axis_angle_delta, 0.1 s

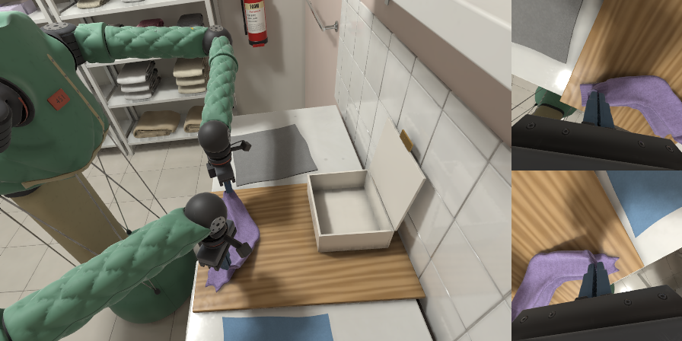R 624 -469 75, 1 0 -100, -37 -93 0, 3. L 625 -211 79, 0 0 -100, 24 -97 0, 2. Camera 767 -846 750, -5 72 -69, 99 -4 -12

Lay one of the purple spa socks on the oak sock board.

right position: -1.9 -0.1 -2.1; rotation: 0.04 0.05 -1.00 2.4; gripper: 0.6
left position: -1.8 0.1 -2.1; rotation: 0.01 0.01 1.00 6.3; gripper: 0.0
